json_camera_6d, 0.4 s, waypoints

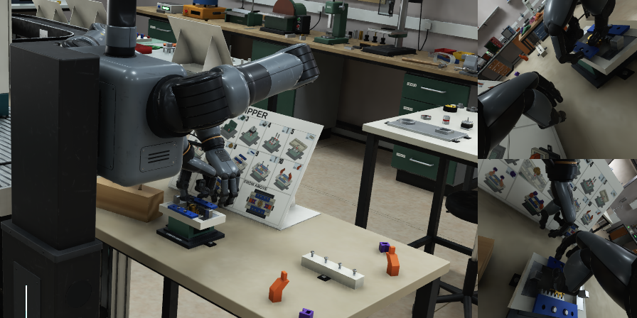R -107 108 1855, -5 97 25, 81 -10 58, 8, tips 17 29 108, 25 61 109, 6 45 64, -13 42 57. L -54 110 1972, -8 95 30, -66 -28 70, 19, tips 17 -29 123, 25 -64 125, 6 -64 125, -13 -41 67. Base. Camera 734, 8 -95 -29
{"right": {"position": [-0.107, 0.108, 1.855], "rotation": [-0.590, -0.233, 0.773, 0.806, -0.105, 0.583], "gripper": 0.008, "thumb": [0.017, 0.029, 0.108], "index": [0.025, 0.061, 0.109], "middle": [0.006, 0.045, 0.064], "ring": [-0.013, 0.042, 0.057]}, "left": {"position": [-0.054, 0.110, 1.972], "rotation": [-0.751, 0.135, -0.647, -0.655, -0.277, 0.703], "gripper": 0.019, "thumb": [0.017, -0.029, 0.123], "index": [0.025, -0.064, 0.125], "middle": [0.006, -0.064, 0.125], "ring": [-0.013, -0.041, 0.067]}, "base": [0.000, 0.000, 0.000]}

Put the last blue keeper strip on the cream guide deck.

{"right": {"position": [-0.107, 0.112, 1.856], "rotation": [-0.590, -0.233, 0.773, 0.806, -0.105, 0.583], "gripper": 0.000, "thumb": [0.021, 0.046, 0.101], "index": [0.024, 0.046, 0.100], "middle": [0.006, 0.045, 0.064], "ring": [-0.013, 0.043, 0.057]}, "left": {"position": [-0.054, 0.110, 1.972], "rotation": [-0.751, 0.135, -0.647, -0.655, -0.277, 0.703], "gripper": 0.019, "thumb": [0.017, -0.029, 0.123], "index": [0.025, -0.065, 0.125], "middle": [0.006, -0.064, 0.125], "ring": [-0.013, -0.041, 0.067]}, "base": [0.000, 0.000, 0.000]}
